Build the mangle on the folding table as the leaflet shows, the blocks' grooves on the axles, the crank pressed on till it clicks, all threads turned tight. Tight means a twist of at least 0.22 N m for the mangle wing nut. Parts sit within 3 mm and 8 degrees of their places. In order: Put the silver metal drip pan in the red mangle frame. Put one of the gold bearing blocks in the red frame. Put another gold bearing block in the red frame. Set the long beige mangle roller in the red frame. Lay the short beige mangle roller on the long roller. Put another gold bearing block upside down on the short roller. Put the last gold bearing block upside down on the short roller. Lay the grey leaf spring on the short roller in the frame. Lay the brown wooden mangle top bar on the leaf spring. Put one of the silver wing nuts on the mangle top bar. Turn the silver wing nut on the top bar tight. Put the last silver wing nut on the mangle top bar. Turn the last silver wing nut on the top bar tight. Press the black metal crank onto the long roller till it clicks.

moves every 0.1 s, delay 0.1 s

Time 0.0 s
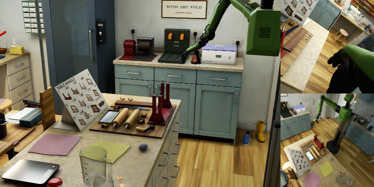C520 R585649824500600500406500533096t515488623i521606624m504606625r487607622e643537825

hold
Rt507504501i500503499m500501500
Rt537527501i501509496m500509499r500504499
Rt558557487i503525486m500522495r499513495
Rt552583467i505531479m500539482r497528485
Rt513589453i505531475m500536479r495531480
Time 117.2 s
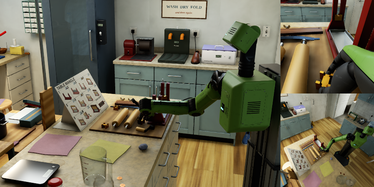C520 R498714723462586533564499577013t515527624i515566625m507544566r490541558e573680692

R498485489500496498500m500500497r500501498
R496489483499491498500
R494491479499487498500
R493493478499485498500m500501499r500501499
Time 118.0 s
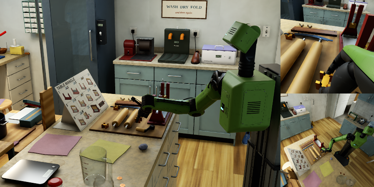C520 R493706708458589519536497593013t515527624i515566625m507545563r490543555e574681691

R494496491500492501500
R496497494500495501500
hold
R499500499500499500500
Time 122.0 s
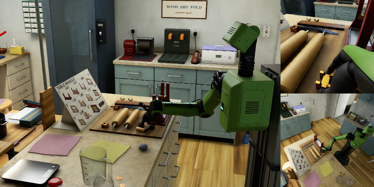C520 R497716711451586512526501597022t515521624i515572625m507545563r490543556e587683693

Rm499500506r500497507
Rm499500506r500499506
Rm499500505r500500505
Rm500499504
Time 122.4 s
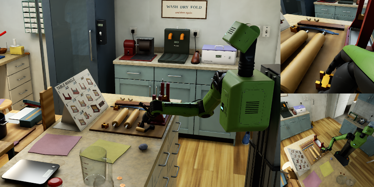C520 R497716711451586512526501597026t515518624i515575625m506544572r490540564e587683693

Rm500500502
hold
Rm500500501
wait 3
R500500500
hold
hold
R505492499501501502500
R509484498503502504500
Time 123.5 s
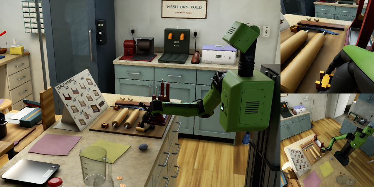C520 R497716711451586512526501596026t515518624i515576625m506543574r490540566e588683694

R509479497503501505500
R506478497503500507500
R504475497504499509500
R505474497504498511500
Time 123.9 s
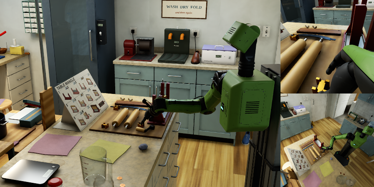C520 R500707710444581517528499596026t515518624i515576625m506543574r490540566e592677699

R509476496503499511500
R512480496502501509500
R511485497502502506500
R509490499502502503500
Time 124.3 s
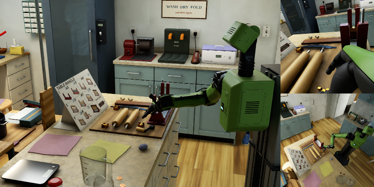C520 R504697709433571521528498596026t515518624i515576625m506543574r490540566e596667706

R505495500
R502498500500501500500
hold
hold
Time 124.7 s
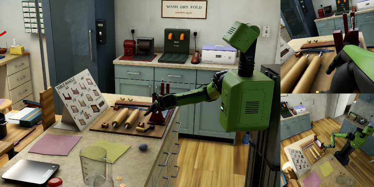C520 R506695709432569523529498596026t515518624i515576625m506543574r490540566e596666707

R500501500
R500505500e500505500
R500513500e500513500
R500521499e501519500
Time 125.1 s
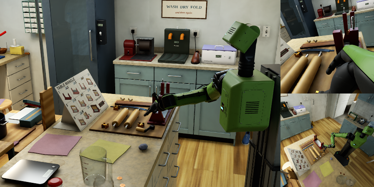C520 R506697709432570523529498596026t515518624i515576625m506543574r490540566e596668707

R499525499e501523500
R499525499e501523500
R500521499e499523500
R500513499e499516501
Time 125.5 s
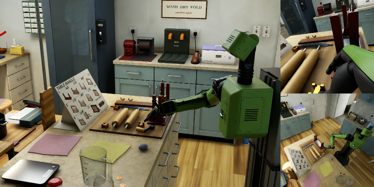C520 R506707709432570522529498596026t515518624i515576625m506543574r490540566e596678707

Re499507500
hold
hold
hold
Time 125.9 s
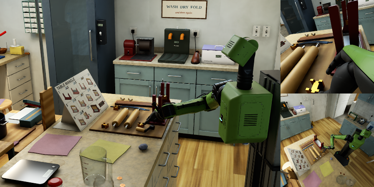C520 R506709709432569523529498596026t515518624i515576625m506543574r490540566e596680707

hold
R496505501499500499500
R491510503499499497500
R489512503498499496500
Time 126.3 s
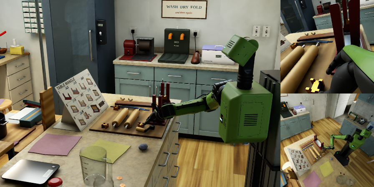C520 R504711710433571521529498596026t515518624i515576625m506543574r490540566e595682706

R489512503498499496500
R489512503498499496500
R490511503498499497500
R494507502499499498500
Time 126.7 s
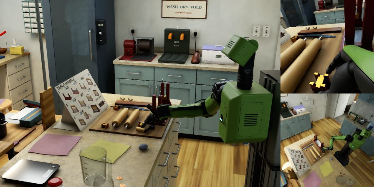C520 R500716711437575518527500596026t515518624i515576625m506543574r490540566e592688701

R498502500
hold
hold
Rt500503500i500495500
Rt499511500i500488500
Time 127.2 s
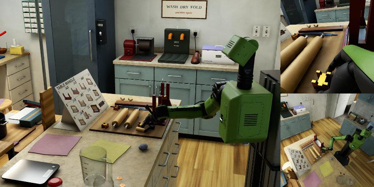C520 R499717711437576517527500596025t515519624i515575625m506543574r490540566e592689701

Ri500488500
Rt499510500i500494500
Rt499500500i500497500
Rt500506498i501491497m500500499r500500499
R500501501t501513496i503483495m500500497r500500497
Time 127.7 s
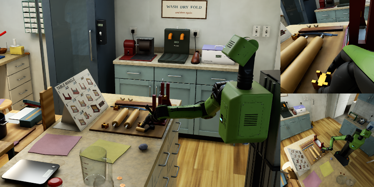C520 R499717711437576518527500596015t515526625i515568626m506543574r490540566e592689701

Rt501518494i503479493
Rt501517495i502484495m500500497r500500497
Rt501515496i502487496m500500497r500500497
Rt500509498i501492498m500500497
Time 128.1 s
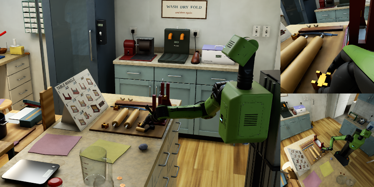C520 R499717711437576517527500596013t516525624i515565625m506543570r490540562e592689701

Rt500511498i501490498m500500497r500500497
Rt500508498i501493498m500500497r500501497
R500499500t500510498i501491498m500500497
R500492500501501501500t501512497i502489497m500500497r500501497
R500484499502501502500t500509498i501492498m500500497
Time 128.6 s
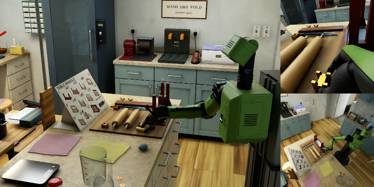C520 R499717711437576518527500596014t515525624i515566625m506543566r490541558e592688701

R498480496503498501500m500501498r500501498
R496479493504495499500i501491498
R493479489505492497500t501511498i501489497m500501499r500501499
R491479486505490495500t502513497i502487496m500501499
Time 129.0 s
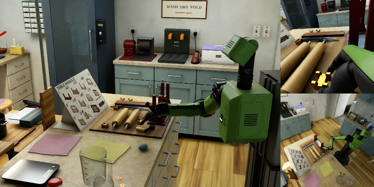C520 R498708709437575519523495597014t515525624i515566625m506544563r490542556e590686702

R491482486505490495500t501515497i502486496r500501500
R493485488504491496500t502517496i503484495
R496489491503493497500t502519495i503483495
R498492493503495498500
